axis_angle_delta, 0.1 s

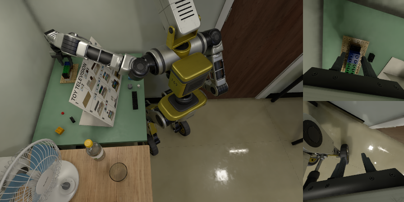R 85 -271 453, 0 0 -100, 18 -98 0, 48. L 503 500 825, 0 0 -100, -45 -89 0, 48. Base. Camera -423 468 1677, 42 -30 -86, -52 -85 4

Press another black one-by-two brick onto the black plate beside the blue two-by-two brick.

right position: 0.0 0.0 0.0
left position: -0.3 0.1 2.0; rotation: 0.00 0.00 1.00 2.0
base: 0.0 0.0 0.0
